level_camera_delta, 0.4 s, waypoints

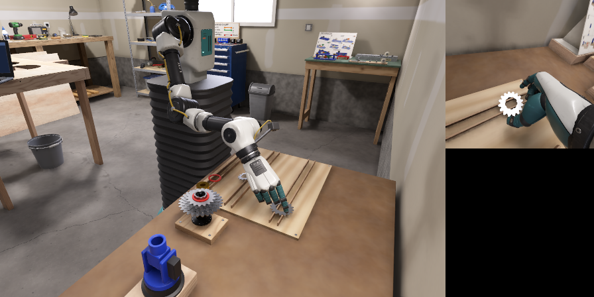R 158 463 610, 40 91 8, 24 -2 -97, 51, tips 15 2 125, 15 92 126, 6 44 74, -10 40 67, -21 39 60. Base. Camera 1300, 0 44 90, 100 0 0

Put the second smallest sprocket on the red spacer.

R509505502500499500500t500500500i500500500m500500500r500500499l500499500 B500500500
